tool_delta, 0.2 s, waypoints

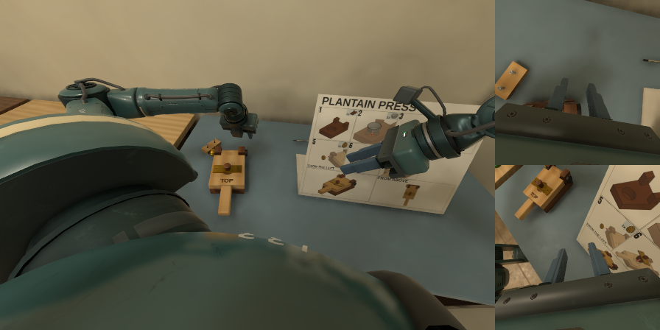R 236 277 255, -48 80 35, 62 2 79, 38. L -10 377 490, 16 87 47, 96 -3 -26, 34. Base. Head 42 48. Camera 465, 0 74 67, 100 0 0

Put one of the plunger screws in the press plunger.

R500500500 L501452503509481471497 B500500500
